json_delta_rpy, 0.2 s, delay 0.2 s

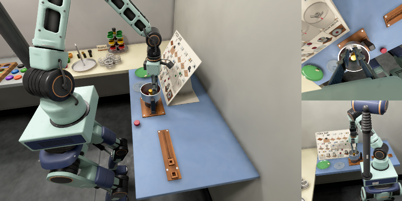R 401 187 924, 0 1 -100, -29 -96 -1, 21. Base. Camera 320 -415 1435, 6 71 -70, 99 -14 -5

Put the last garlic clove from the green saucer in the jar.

{"arm": {"position": {"x": -0.1, "y": 1.4, "z": 29.8}, "rotation": {"roll": -0.4, "pitch": -0.2, "yaw": 0.8}, "grip": 0.22}}
